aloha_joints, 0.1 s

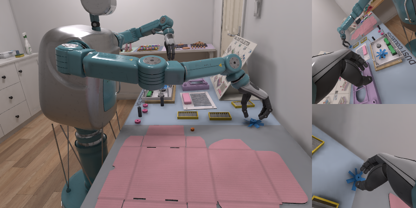R joints 95 14 -77 42 51 -61 43, 776 -191 38, 0 0 -100, 98 -18 0, 35, tips 15 22 125, 24 72 125, 6 72 125. L joints 83 86 -52 114 120 -77 -42, 431 334 167, 0 0 -100, -33 94 0, 30, tips 15 -24 124, 23 -70 125, 6 -69 125. Torso joints 168. Base. Camera 513 -970 418, -13 91 -39, 99 11 -6
[1.455, 1.501, -0.905, 1.990, 2.094, -1.352, -0.724, 0.31, 0.015, -0.024, 0.124, 0.023, -0.070, 0.125, 0.006, -0.069, 0.125, 1.664, 0.251, -1.337, 0.737, 0.895, -1.072, 0.754, 0.37, 0.015, 0.022, 0.125, 0.024, 0.072, 0.125, 0.006, 0.072, 0.125, 0.168, 0.000, 0.000, 0.000]

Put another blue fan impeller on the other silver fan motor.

[1.455, 1.501, -0.904, 1.991, 2.094, -1.352, -0.724, 0.32, 0.015, -0.024, 0.124, 0.023, -0.069, 0.125, 0.006, -0.069, 0.125, 1.638, 0.241, -1.339, 0.715, 0.878, -1.043, 0.765, 0.35, 0.015, 0.023, 0.125, 0.024, 0.071, 0.125, 0.006, 0.071, 0.125, 0.168, 0.000, 0.000, 0.000]
